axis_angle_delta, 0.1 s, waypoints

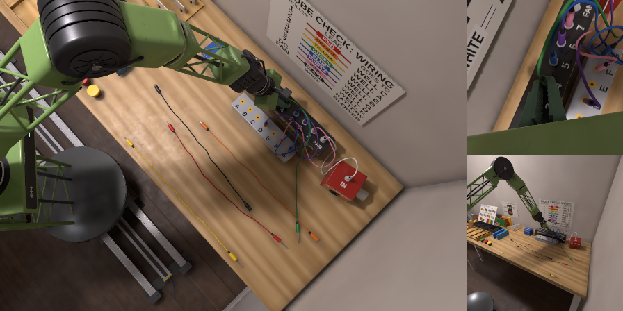R 1013 107 94, 56 -20 -80, -34 -94 0, 11. Camera 826 -223 1188, -1 17 -99, 99 -14 -3

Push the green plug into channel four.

position: 0.0 0.0 0.1; rotation: -0.10 0.95 -0.29 0.2; gripper: 2.4
